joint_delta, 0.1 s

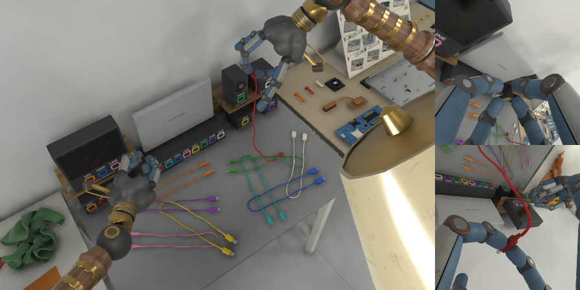R joints 59 84 -60 107 106 -80 -19, 691 -201 495, 27 62 -74, 26 69 67, 5, tips 0 -14 161, 116 0 177, 0 10 161, -116 0 177. L joints 66 87 -110 124 -13 -23 -67, 750 140 296, 78 -58 -25, 38 11 92, 24, tips 0 22 179, 22 0 179, 0 -22 179, -22 0 179. Torso joints 346. Base. Camera 88 262 1184, 52 -30 -80, -55 -83 -5

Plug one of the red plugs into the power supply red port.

R482470541495542526467495t500509493i501500500m500485488r500500500 L500500501500500500500501t500500500i500500500m500500500r500500500 B500500500
